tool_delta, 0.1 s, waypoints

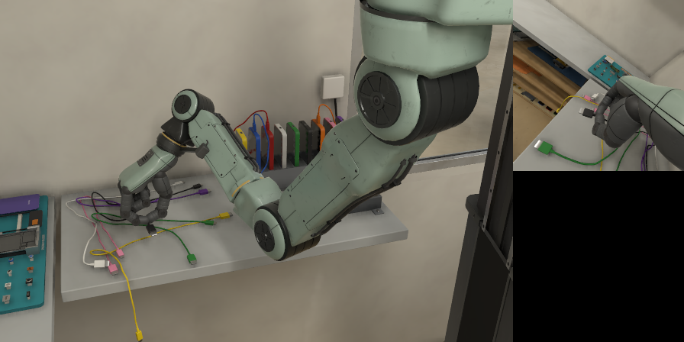R -237 688 1057, 2 100 -9, -93 -1 -36, 0, tips 21 50 129, 25 62 130, 8 54 76, -14 52 67. Camera 1612, 0 47 88, 100 1 0

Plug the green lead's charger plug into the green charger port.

R468455483500498490500t507529478i507475479m500499500r500500500
